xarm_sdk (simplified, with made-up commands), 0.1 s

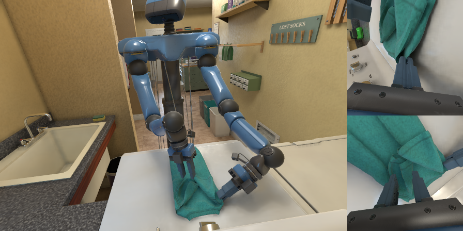R 636 -27 1010, 18 17 -97, 51 83 24, 31. L 718 80 967, 9 -82 -57, 1 57 -82, 3. Base. Camera 1113 -103 1478, -91 7 -40, 11 99 -7
right.set_servo_cartesian([635.6, -26.6, 1009.7, 166.2, 3.4, 147.6])
right.set_gripper_position(281)
left.set_servo_cartesian([717.6, 79.7, 966.8, -124.9, 3.7, -176.1])
left.set_gripper_position(23)
base.move(0.0, 0.0, 0.0)

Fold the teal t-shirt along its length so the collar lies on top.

right.set_servo_cartesian([636.3, -26.2, 1003.4, 168.7, 2.8, 147.8])
left.set_servo_cartesian([717.5, 79.8, 966.9, -124.8, 3.7, -176.0])
left.set_gripper_position(4)
base.move(-0.2, 0.0, 0.0)
